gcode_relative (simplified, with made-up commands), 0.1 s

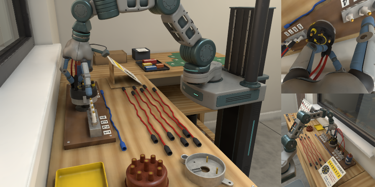R 692 59 1013, 20 -22 -95, 95 30 12, 10, tips 0 -15 157, 118 0 143, 0 13 157, -118 0 143. Base. Camera 755 963 1283, -32 -88 -36, -94 34 -2

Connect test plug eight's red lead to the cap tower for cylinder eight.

G91 G1 X-0.1 Y1.5 Z0.1 A0.0 B0.0 C0.0 S0.0
M100 (index) -2.1 0.0 1.6
M100 (ring) 2.2 0.0 1.4
